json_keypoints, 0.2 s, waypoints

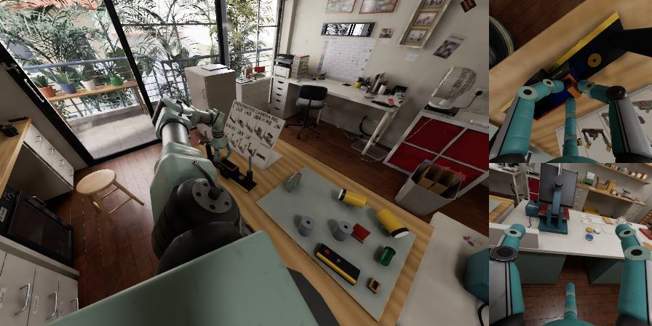R 272 -543 280, 95 10 -29, 2 -97 -25, 142, tips 0 -82 147, 71 41 147, -71 41 147. L 221 778 87, 3 5 -100, -26 96 4, 27, tips 0 22 147, 18 -11 146, -19 -11 146. Base. Head 66 41. Camera 57 78 666, 30 69 -66, 92 -40 0
{"right": {"points": [157.4, -554.4, 314.8, 269.9, -464.4, 300.3, 273.3, -621.2, 259.2], "thumb": [0.0, -81.8, 146.7], "index": [70.7, 40.8, 146.7], "middle": [-70.7, 40.8, 146.7]}, "left": {"points": [217.5, 771.7, 206.8, 215.0, 800.1, 87.9, 227.3, 754.9, 86.1], "thumb": [0.0, 21.8, 146.8], "index": [17.7, -10.6, 145.6], "middle": [-19.0, -10.9, 146.4]}, "base": [0.0, 0.0, 0.000], "head": [1.158, 0.720]}

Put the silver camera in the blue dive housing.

{"right": {"points": [157.2, -554.9, 314.8, 269.2, -464.3, 299.4, 273.6, -621.5, 260.1]}, "left": {"points": [250.3, 745.8, 246.8, 243.4, 788.8, 128.7, 264.1, 715.9, 125.3], "thumb": [0.0, 35.8, 146.8], "index": [32.5, -18.3, 147.5], "middle": [-31.0, -17.9, 146.4]}, "base": [0.1, -0.2, 0.001], "head": [1.154, 0.720]}
